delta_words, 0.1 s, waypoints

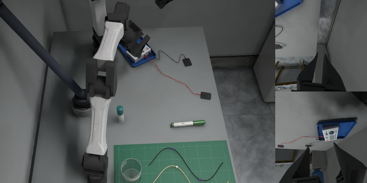R -23 1013 894, 46 82 33, -62 3 78, 75. L 103 977 1144, 34 93 17, 1 -18 98, 20. Camera 1121, 0 83 56, 100 0 0

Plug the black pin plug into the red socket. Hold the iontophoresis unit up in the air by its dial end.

done
